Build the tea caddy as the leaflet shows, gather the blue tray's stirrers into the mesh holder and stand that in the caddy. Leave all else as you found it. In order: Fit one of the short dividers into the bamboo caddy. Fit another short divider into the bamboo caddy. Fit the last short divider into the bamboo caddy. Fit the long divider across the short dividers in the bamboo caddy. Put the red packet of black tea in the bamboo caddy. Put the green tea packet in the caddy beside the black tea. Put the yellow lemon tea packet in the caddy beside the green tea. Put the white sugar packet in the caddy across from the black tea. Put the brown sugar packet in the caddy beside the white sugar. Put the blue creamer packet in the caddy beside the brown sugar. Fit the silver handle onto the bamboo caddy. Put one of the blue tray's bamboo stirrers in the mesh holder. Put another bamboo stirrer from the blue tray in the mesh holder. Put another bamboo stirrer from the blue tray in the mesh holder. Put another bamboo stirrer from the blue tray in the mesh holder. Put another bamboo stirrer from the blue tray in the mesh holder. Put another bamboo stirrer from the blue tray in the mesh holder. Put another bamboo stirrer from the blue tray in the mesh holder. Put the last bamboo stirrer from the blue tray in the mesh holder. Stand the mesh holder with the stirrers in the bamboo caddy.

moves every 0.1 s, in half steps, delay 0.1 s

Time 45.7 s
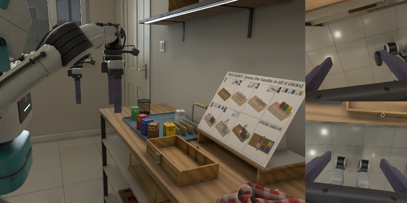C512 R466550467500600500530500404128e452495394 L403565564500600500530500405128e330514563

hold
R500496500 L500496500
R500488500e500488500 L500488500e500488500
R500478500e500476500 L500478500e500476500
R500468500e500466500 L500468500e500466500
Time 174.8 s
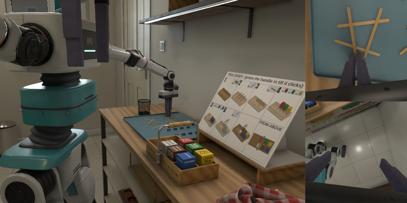C512 R471504365500600500488500401128e416471327 L528604627500600500420500440006e472508585

L496442501505502504500
L490428499511504509500
L470424498519508514500
L450428497527510518500
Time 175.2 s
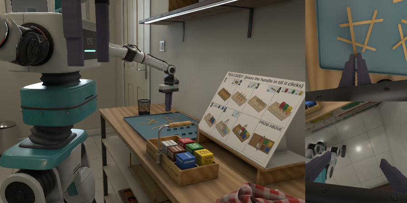C512 R471504365500600500488500401128e416471327 L528592626497600505419501442006e467500590

L436434501529510519500
L430438506529512522500
L427440512529512522500
L428440521530510521500
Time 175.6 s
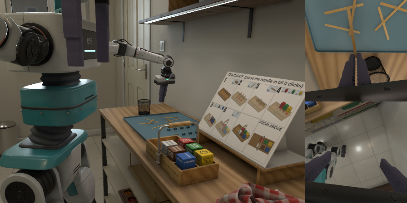C512 R471504365500600500488500401128e416471327 L514577627485595527414501449006e452495596

L429442530531510518500
L433442540531510518500
L438442548531510518500
L444442556533512517500e458508501
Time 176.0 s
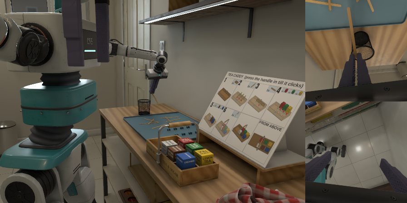C512 R471504365500600500488500401128e416471327 L497562635476582553410501457006e438496598

L452444565534512516500e460510500
L458448571533510514500e467508500
L465462578533510514500e474504500
L474484577532510512500
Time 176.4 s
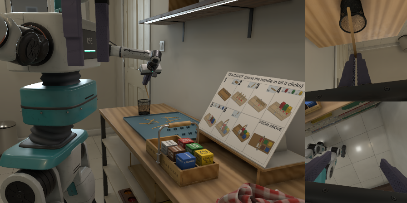C512 R471504365500600500488500401128e416471327 L488551647474565571406501465006e431497599

L489532545523508509500
L500578507512504504500
L506596487506502501500
L505592482
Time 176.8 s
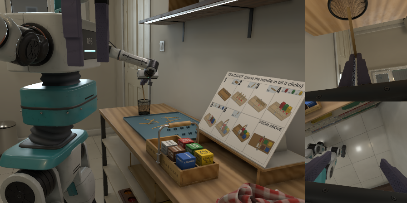C512 R471504365500600500488500401128e416471327 L485557658474549583405500470006e433497599

L504570485
L502548489
L503524493
hold
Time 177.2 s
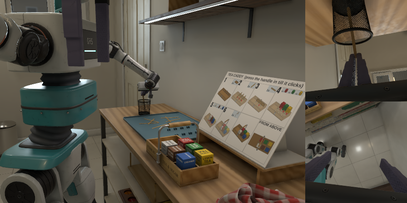C512 R471504365500600500488500401128e416471327 L486573654474549583405500470006e442497598

L500500500
hold
L500500500500500500514
hold
L502498499
hold
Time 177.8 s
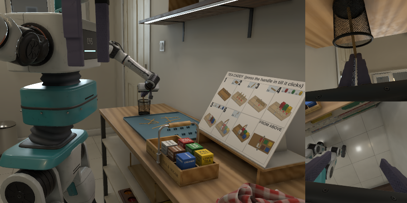C512 R471504365500600500488500401128e416471327 L486574654474549583405500470006e442497598

hold
hold
hold
hold
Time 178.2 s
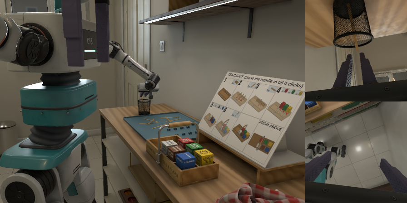C512 R471504365500600500488500401128e416471327 L486574654474549583405500470020e442497598

L500482500500500500516
L501464497496500498500
L503446491482502495500
L511436481471504493500
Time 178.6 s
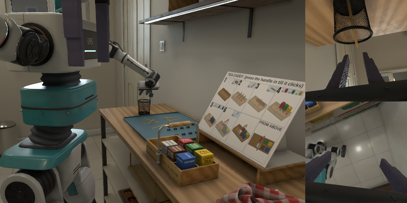C512 R472504365500600500488500401128e416471327 L486568653475552581404500470036e435496599

L525446462467504490500
L543466445467504490500
L556496439466504492500
L564522441466504492500
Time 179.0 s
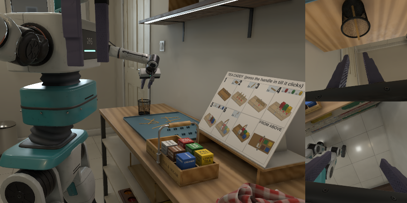C512 R471504365500600500488500401128e416471327 L492558646481571568404500473036e431496599

L567538446466504492500
L566546451465504490500
L563554458465504490500
L561560462466504492500
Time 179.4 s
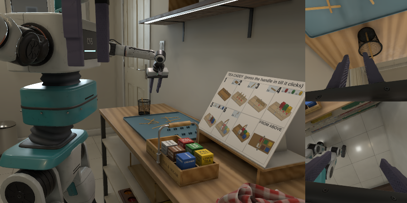C512 R471504365500600500488500401128e416471327 L506566634488587547403500476036e440495598

L556566468466504492500
L551570471465504490500
L539576476464504493500e549502487
L528576481466504492500e551506486
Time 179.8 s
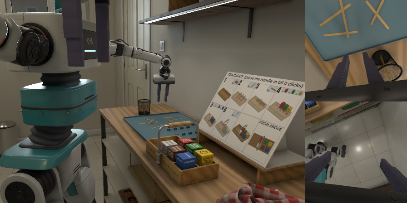C512 R471504365500600500488500401128e416471327 L519580626495597522402500479036e451495596

L518562488473502492500
L507544493482502495500
L502522496491502497500
L502506499
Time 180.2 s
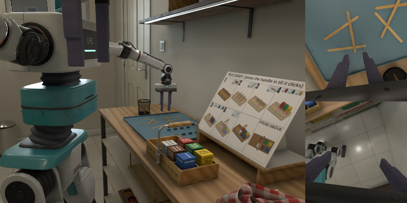C512 R471504365500600500488500401128e416471327 L523594623499600502402499481036e461498593

hold
hold
L500508507500496500480
L501516512500494500500
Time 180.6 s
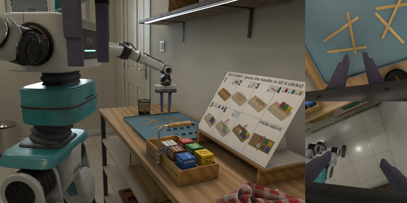C512 R471504365500600500488500401128e416471327 L523596624500600500402500480036e461499592

L498524508
L499528503500498500500
L500528500
L500526500
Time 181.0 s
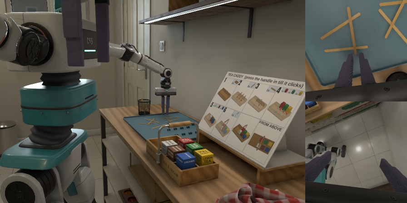C512 R471504365500600500488500401128e416471327 L523601625500600500402500478016e464501591

L500520500
L500512500
hold
hold
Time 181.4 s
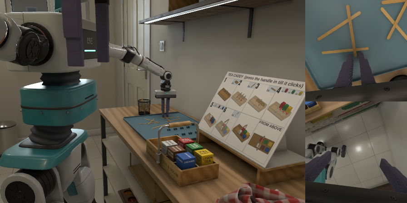C512 R471504365500600500488500401128e416471327 L523604625500600500402500478016e466503590

L501502502500500500484
hold
hold
hold
hold
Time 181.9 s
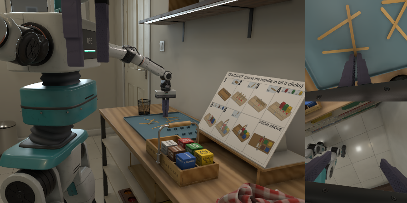C512 R471504365500600500488500401128e416471327 L523604625500600500402500478006e466503590

hold
L500484500
L500464500
L496444501506500501500
L491432504512498504500
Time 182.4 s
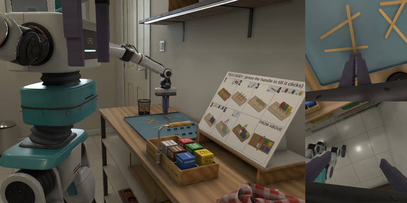C512 R472504365500600500488500401128e416471327 L523599625500600501402500478006e464501591

L477424508521498506500
L461422514530498509500
L453422519534498508500
L448424523535496510500
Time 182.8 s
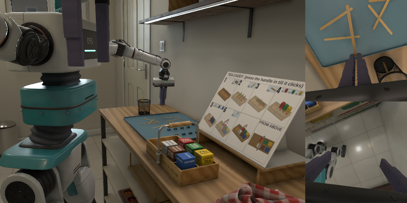C512 R471504365500600500488500401128e416471327 L517582627496598520403500477006e452495596

L444428528535496510500
L443430533535496510500
L442430539534496511500e459508503
L441432541535496513500e464512500
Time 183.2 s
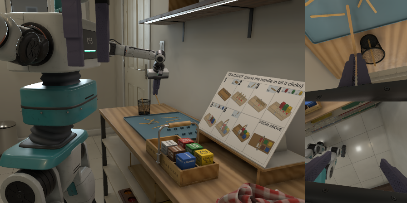C512 R471504365500600500488500401128e416471327 L505565634489589545403501475006e439495598

L443434547535496513500
L446436552537496512500
L449442560537498512500
L450452566534498511500
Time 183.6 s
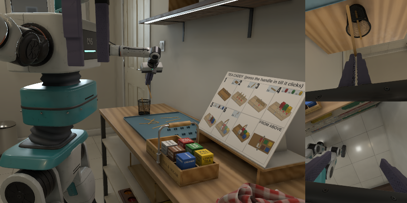C512 R471504365500600500488500401128e416471327 L492550644481572567404500472006e431497599

L460480570534496511500
L471514565534496511500
L488554532523498506500
L500586500509500503500
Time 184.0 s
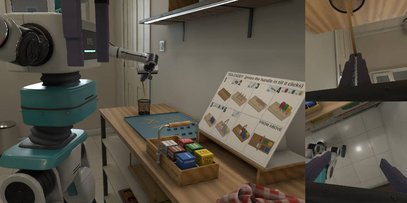C512 R471504365500600500488500401128e416471327 L485549659474552582405500470006e429497599

L504594485503502501500
L505588482
L504568485
L502546489
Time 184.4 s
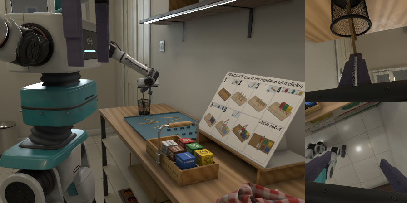C512 R471504365500600500488500401128e416471327 L485569656474549584404500471006e437496598

L501524494
hold
hold
hold
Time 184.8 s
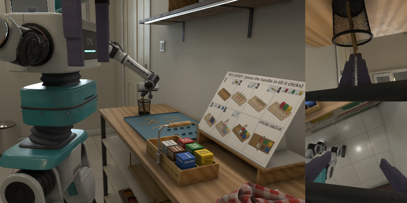C512 R471504365500600500488500401128e416471327 L486573655474549583404500471006e441497598

L500500500500500500514
hold
hold
hold
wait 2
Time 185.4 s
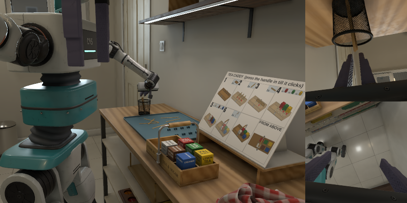C512 R471504365500600500488500401128e416471327 L486573655474549583404500471020e441497598

hold
hold
hold
hold
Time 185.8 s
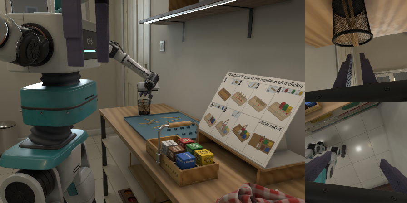C512 R471504365500600500488500401128e416471327 L486573655474549583404500471020e441497598

L500484500500498500516
L501468497497496499500
L502466489491486497500
L507472478484476494500
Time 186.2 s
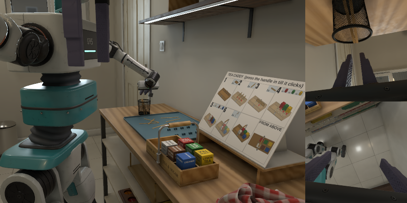C512 R471504365500600500488500401128e416471327 L486569655473550582405500469020e439496598

L516482470480470492500
L519492463479470490500
L522500461481470489500
L522504461482470488500
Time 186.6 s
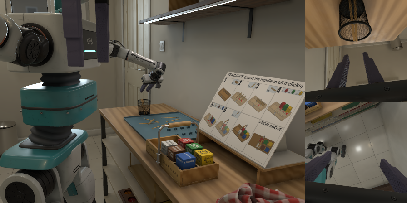C512 R472504365500600500488500401128e416471327 L488565648461563567413500450036e444496598

L525506462484470487500
L525508462484470487500e537492490
L525508462484470487500e534492490
L528510462485470484500e528494491
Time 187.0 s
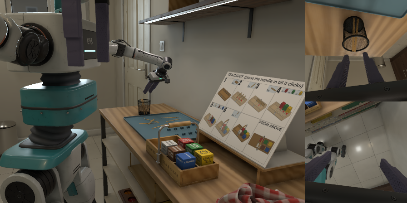C512 R471504365500600500488500401128e416471327 L494566640455575548427500431036e453495595

L529512464486472483500e523498492
L529514464488472482500e520498494
L529516464488470482500e516500495
L531518467490470481500e514502496
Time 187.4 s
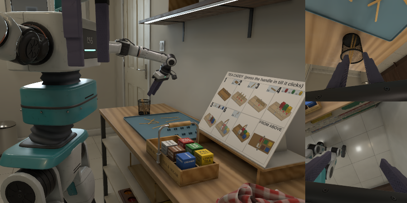C512 R471504365500600500488500401128e416471327 L500569631456585529445500417036e459494594

L532520469492470481500e509502496
L530522469491470479500e504502499
L527528472491472479500e497502502
L526532478493472478500
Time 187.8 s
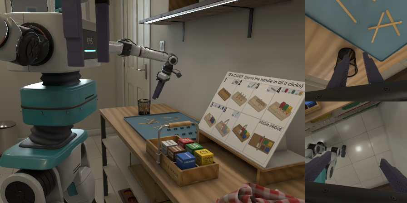C512 R471504365500600500488500401128e416471327 L508574623466594511469500405036e461495593

L524534482496470479500
L521536484497470478500
L517538486497470478500
L517540489497472478500
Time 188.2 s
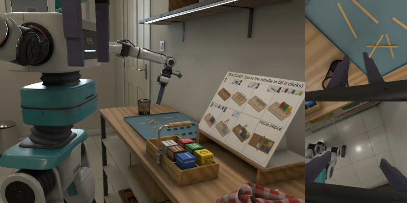C512 R472504365500600500488500401128e416471327 L512581620479598503488500401036e458496594

L513542494499472477500
L509540496500472478500
L506536498502478484500
L504532499502486489500
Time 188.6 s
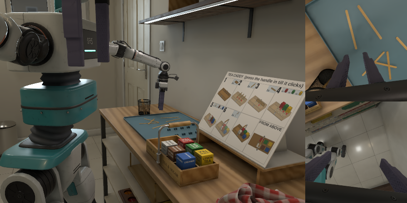C512 R471504365500600500488500401128e416471327 L515591618496600499513500401036e451497596

L504520499
hold
hold
hold
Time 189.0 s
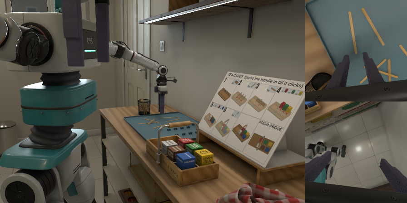C512 R471504365500600500488500401128e416471327 L516595618500600500517500401036e451497596

L500516500500500500484
L503532501
L504540499
L503538501
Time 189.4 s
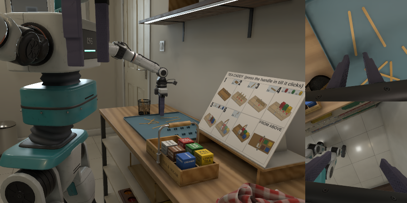C512 R471504365500600500488500401128e416471327 L517599618500600500517500401036e453498595

L500526500
L500512500
hold
hold
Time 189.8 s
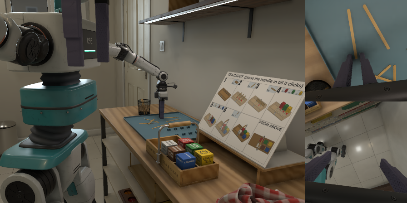C512 R471504365500600500488500401128e416471327 L517604618500600500517500401020e456500594

L502502499500500500480
hold
L500502500
hold
hold
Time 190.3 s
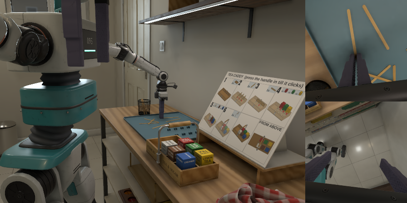C512 R471504365500600500488500401128e416471327 L517604618500600500517500401006e456500594

hold
L500484500
L500464500
L499450498499504503500
L496444501498510508500
